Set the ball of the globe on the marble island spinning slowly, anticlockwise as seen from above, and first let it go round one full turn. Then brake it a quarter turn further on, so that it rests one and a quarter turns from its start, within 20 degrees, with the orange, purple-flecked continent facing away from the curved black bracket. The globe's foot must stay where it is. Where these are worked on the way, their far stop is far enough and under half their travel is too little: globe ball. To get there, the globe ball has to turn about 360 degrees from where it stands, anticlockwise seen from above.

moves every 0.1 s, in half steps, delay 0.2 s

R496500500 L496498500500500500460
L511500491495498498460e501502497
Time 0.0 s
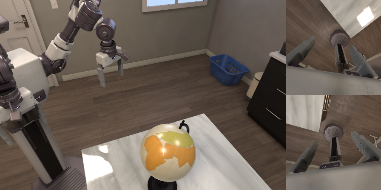C540 R405625355500600500440500420104e344554343 L465628434500600500440500420104e435556489

L532504475485496496460e506506504
R498498501 L556506458474492492460
L574508445467490491460
L585510440464488488460e549550517
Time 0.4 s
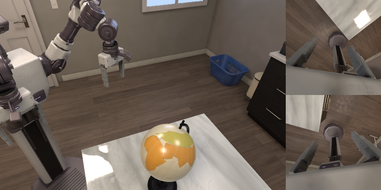C540 R405625354500600500440500420104e344554343 L470628429503600491441494419083e437557490

L588510437462488488460e552556518
L585508436461488487460
L584506434459488487460
L582506433461488487460
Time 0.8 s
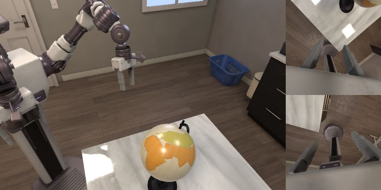C540 R406625355500600500440500420104e344554343 L488631417511594468447478418047e446566493

L582506433461488487462
L582508433461488487500
L584508432459488487500
L582508433459488487500
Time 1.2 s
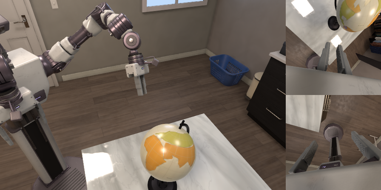C540 R405625355500600500440500420104e344554343 L505632404522582446451462422011e453576495

L580508434461486487500
L577508433462486488500
L576506431459488487500
L566508438464490488500
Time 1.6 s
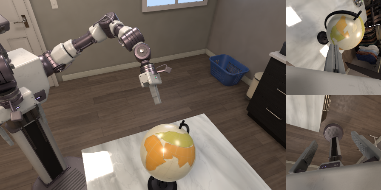C540 R406625355500600500440500420104e344554343 L521635391532564430454446430000e460587492

L553508448469490490500
L536504464479492492500
L517500479487496495500
L504496489
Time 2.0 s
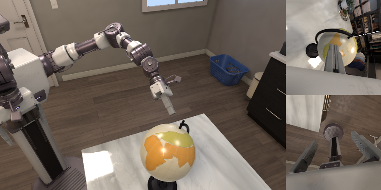C540 R406625355500600500440500420104e344554343 L533637380540546421455435439000e465597487

hold
hold
hold
hold
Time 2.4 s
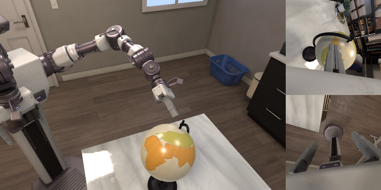C540 R405625355500600500440500420104e344554343 L534637379541544420454434440000e465598487

hold
hold
L493494499
L491494500
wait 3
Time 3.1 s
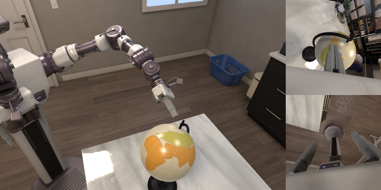C540 R406625355500600500440500420104e344554343 L534636379541544420454434440000e465598487

L490506487
L484512474
L477512469
L477506473
L474496481
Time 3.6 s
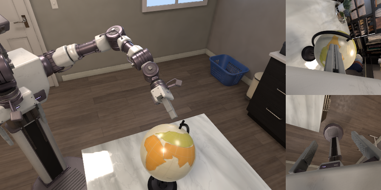C540 R406625355500600500440500420104e344554343 L532638376541544420454434440000e466598484

L472486486
L463480481
L463474475
L462472469500500500500
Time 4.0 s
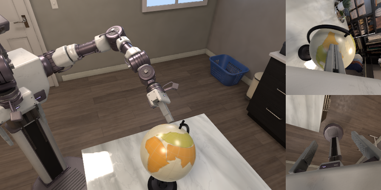C540 R406625355500600500440500420104e344554343 L528637372541544420454434440000e465597484

L468472462
L474474457
L484476455
L492468458
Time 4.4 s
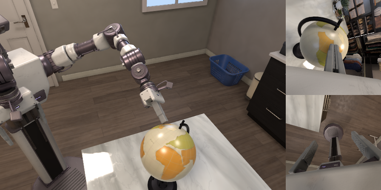C540 R405625355500600500440500420104e344554343 L521632366541544420454434440000e464593479

L497464469
L499478512
L498504560
L516528585
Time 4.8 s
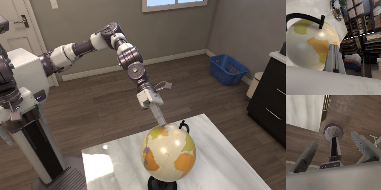C540 R406625354500600500440500420104e344554343 L520626358541544420454434440000e463589475

L535542579
L558552555
L563552529
L535536500
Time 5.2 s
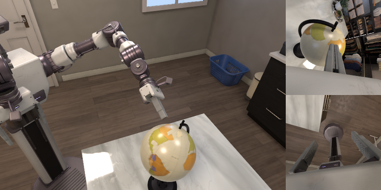C540 R405624355500600500440500420104e344554343 L525632373542544420454434440000e465595486

L498516481
L471494478
L462484484
L458478479
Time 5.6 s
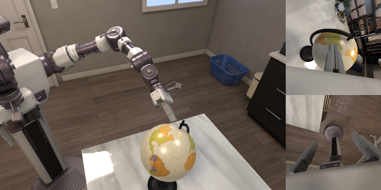C540 R406625354500600500440500420104e344554343 L531639373541544420454434440000e466598484

L462474473
L466472467
L470474463
L475476459
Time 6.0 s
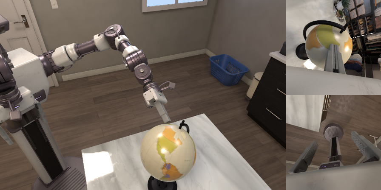C540 R405625355500600500440500420104e344554343 L524635369542543420454434440000e465594482

L481474454
L491468456
L495462465
L497478512
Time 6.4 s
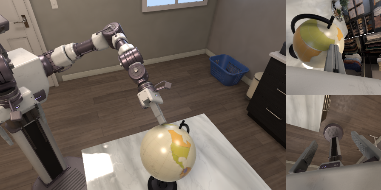C540 R405625355500600500440500420104e344554343 L520629362541544420454434440000e464591475

L499506562
L517530587
L536542580
L558552555
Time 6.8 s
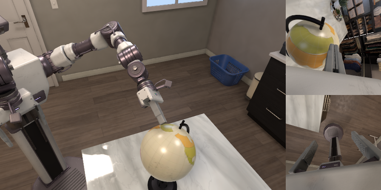C540 R405625354500600500440500420104e344554343 L520628365542544420454434440000e463591482

L563552529
L534536498
L496516480
L471494478
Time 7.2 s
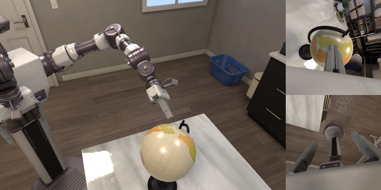C540 R406625355500600500440500420104e344554343 L532638376541544420454434440000e466598484

L465482485
L461478480
L463474475
L464472468
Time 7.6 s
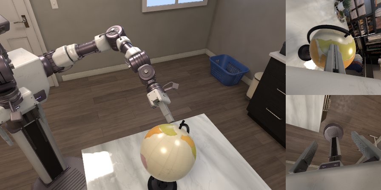C540 R405625355500600500440500420104e344554343 L528637372542544420454434440000e465596483

L470472463
L476474456
L482476455
L489470457
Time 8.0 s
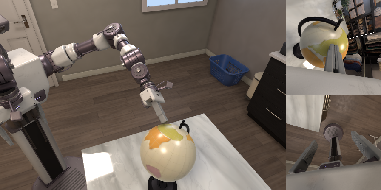C540 R406625355500600500440500420104e344554343 L521632366541544420454434440000e464592479

L496462462
L498466477
hold
L495494502
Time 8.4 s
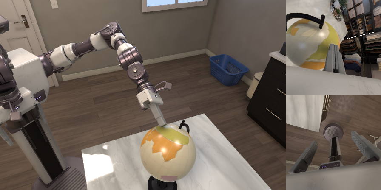C540 R406625354500600500440500420104e344554343 L520626358541544420454434440000e463589472

hold
hold
hold
hold
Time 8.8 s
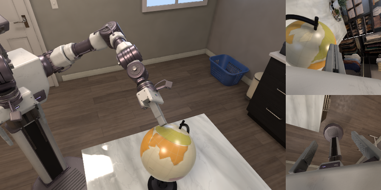C540 R405625355500600500440500420104e344554343 L520625358541544420454434440000e463588472

L499500498
L498500501
hold
hold
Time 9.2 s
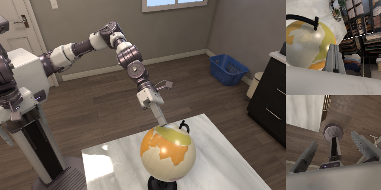C540 R406625354500600500440500420104e344554343 L520625357541544420454434440000e463589472

hold
hold
L499512542
L505526581
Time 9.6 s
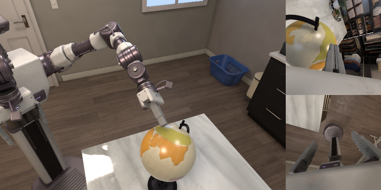C540 R405625355500600500440500420104e344554343 L520625357541544420454434440000e463589472

L528542597
L551550580
L577558549
L580554517
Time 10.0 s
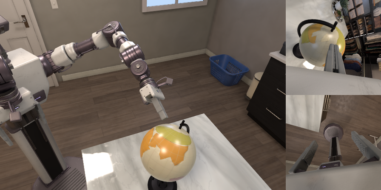C540 R405625355500600500440500420104e344554343 L526633373542544420454434440000e464594485

L544540491
L496518480
L463492486
L452480495
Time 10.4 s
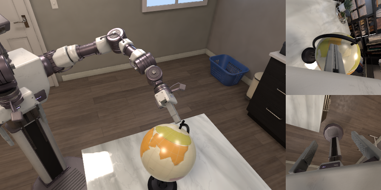C540 R406625354500600500440500420104e344554343 L536642374541544420454434440000e467600481

L446474487
L449470474
L452468462
L457468458
